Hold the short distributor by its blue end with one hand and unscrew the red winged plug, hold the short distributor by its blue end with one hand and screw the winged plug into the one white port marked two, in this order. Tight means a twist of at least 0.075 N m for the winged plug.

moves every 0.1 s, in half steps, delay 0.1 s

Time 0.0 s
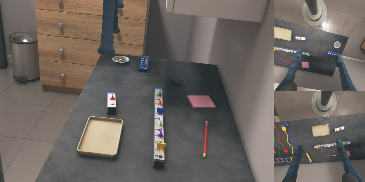C528 R490563422500600500502500600124e448492350 L491561512500600500502500600124e461511589

hold
R500500500500510500500 L500500500500488500500
R500500500500528500500 L500500500500472500500
R500500500500558500500 L500500500500442500500
R500500500500588500500 L500500500500412500500
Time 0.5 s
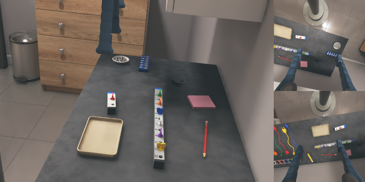C528 R490563422500600500511500599124e448493350 L491561512500600500493500600124e461511589

R500500500500614500500 L500500500500386500500
R500500500500630500500 L500500500500372500500e505532493
R500500500500638500500 L500500500500364500500
R500500500500640500500 L500500500500360500500
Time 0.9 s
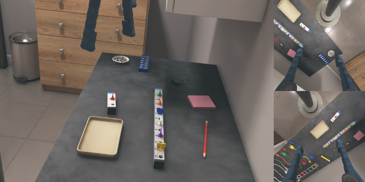C528 R490562422500600500567500575124e448495349 L491561512500600500437500577124e462514588

R500500500500642500500 L500500500500358500500
R500500500500642500500 L500500500500358500500
R500500500500642500500 L500500500500358500500e501514496
R500500500500642500500 L500500500500358500500e501508498
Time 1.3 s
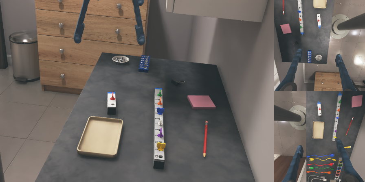C528 R490562422500600500600500505124e449499349 L491561512500600500400500510124e463519587

R500500500500642500500 L500502500500356500500e500500500
R500500500500642500500e506538500 L500502500500356500500e500500500
R500502500500642500500 L500500500500358500500e500502500
R500502500500642500500 L500500500500358500500e500500500
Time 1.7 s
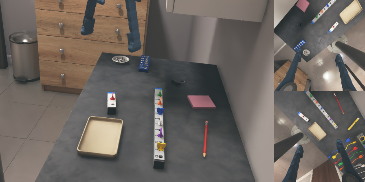C528 R490562422500600500574501432124e450504349 L491561512500600500424500435124e463520587

R500502500498642499500 L500500500500358500500e500498500
R500500500498642499493 L500500500500358500500e500502500
R499504508500624500500 L500500500500358500500e500500500
R501510520500596500477 L500500500500358500500e500500500
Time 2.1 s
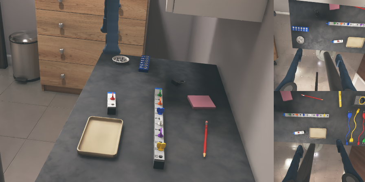C528 R490563422500600500503500400124e450510349 L491561512500600500493500400124e463520587

R500522539500572500500 L500500500499358502500e500500500
R501534558500558500460 L500500500499358502493e500500500
R502544574500552500470 L500508496493378502500e491518507
R501550582500550500478 L498522489482410502477
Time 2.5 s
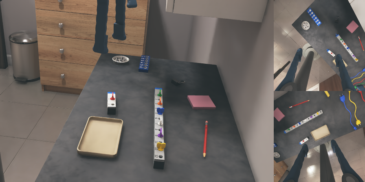C528 R490566428500600500462500408083e454515353 L491561512500600500566500425124e463520587

R500556585500550500500 L496546477470440501500
R501560588500550500480 L496570466463458501461
R501564586500550500500 L496590455461464502500
R502566584500550500479 L495602451460466504481
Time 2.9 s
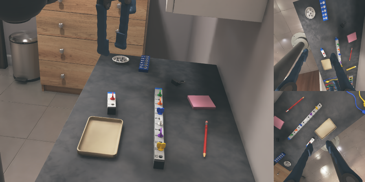C528 R491575442499600500437500422048e460523364 L491568508501599484588492454083e459530590

R501568582501550498500 L494608448461466507500
R501572577501548498496e516546566 L494610448461468507482
R500576573501548498500e511540560 L497610447460468508500
R500580568501550498500e508534557 L497610445460468508500
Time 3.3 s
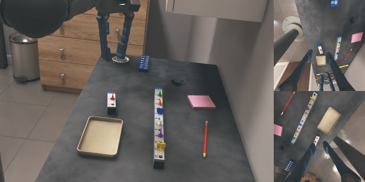C528 R491586455499600500418499442028e464533376 L490586500502593464596488473050e449548592

R500586562501550498500e506532552 L499610446460468510500
R500590556501550498500e501536548 L499610446459470512500
R501592543501548498500e498536540 L500608449461472513500
R500594534503548499500e494540532 L502604449461472513500
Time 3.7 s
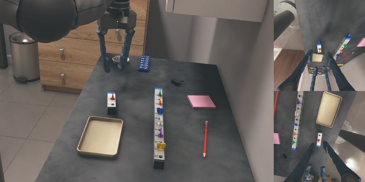C528 R491600465500600499406499467028e465538385 L489603491503583445599491492050e436564590

R500584522503542499500 L502590456467476513500
R499568513502534501500 L503572465472482511500
R500544506500522500500e495520507 L503548475483488506500
R501524503 L501528485490494503500
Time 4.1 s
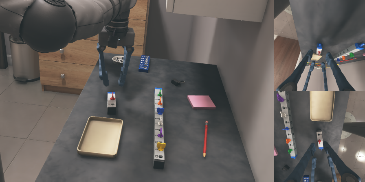C528 R491614468499600500400499491028e464545390 L490618484505572431600500506050e424579584

R502508501501504498500
R500502500
L500500500
hold
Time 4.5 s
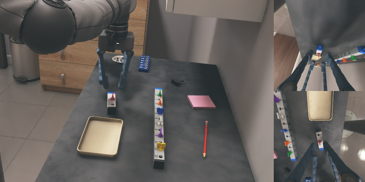C528 R492615469500600500400500492028e464545390 L490620483505571430600500508050e423580584

R500502500 L500502500500500500497
R500510500 L501510496
R500520500 L501520492500500500490
R499534502 L500534483
R499542502 L500544477
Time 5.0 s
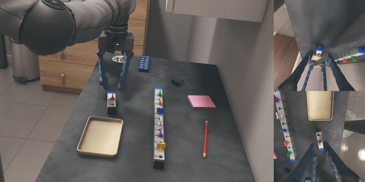C528 R492616469500600500400500492028e464546390 L490621483505571429600500507042e423580583

R497542501 L501544475
R500534500 L500534477
L501520485
hold
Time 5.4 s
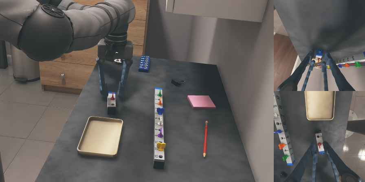C528 R491623469500600500400500492028e462549391 L490627479505571429600500507040e423583579

hold
L500502500500500500460
hold
hold
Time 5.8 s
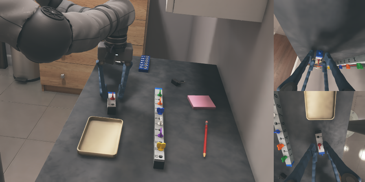C528 R491624469500600500400500492028e462550391 L490629478505571429600500507040e423584578

hold
hold
hold
R500500500500500500472
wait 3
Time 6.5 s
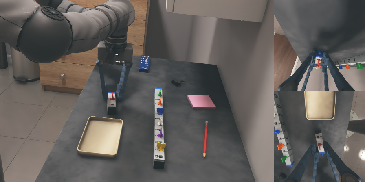C528 R491624469500600500400500492028e462550391 L490629478505571429600500507024e423584578

hold
R500500500
hold
hold
R500500500500456500500
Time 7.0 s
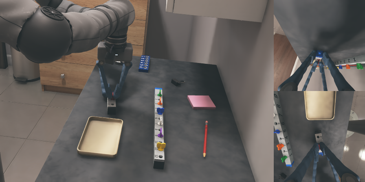C528 R491624469500600500400500492002e462550391 L490629478505571429600500508024e423584578

R500500500500412500500
R500500500500374500500
R500500500500358500500
R500500500500352500500
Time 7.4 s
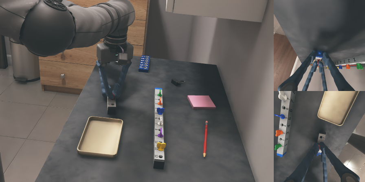C528 R491624469500600500414500449002e464547391 L490629478506571429600500508024e422584578

R500500500500350500500
R500500500500350500500
R500500500500350500500
R500500500500352500500
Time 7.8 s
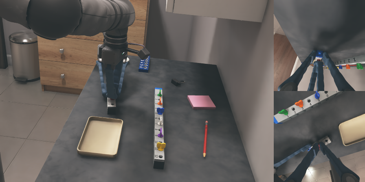C528 R491624469500600500491500400002e467537392 L490629478505571429600500508024e423584578

R500500500500352500500
R500500500500352500500
R500500500500350500500
R500500500500350500500
